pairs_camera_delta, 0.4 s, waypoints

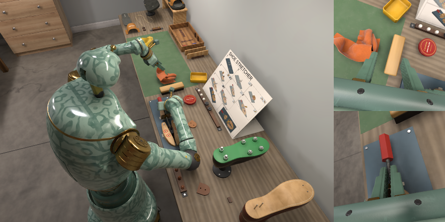R -24 -28 1317, -30 3 95, 95 -9 30, 7. L -34 -269 1330, 57 35 74, 38 69 -62, 45. Base. Camera 1015, -4 -66 -75

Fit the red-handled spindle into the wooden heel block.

R: position x=+0 y=+0 z=-1 grip=+15 | L: position x=+0 y=+0 z=+0 | base forward=+0 left=+0 turn_left=+0.0
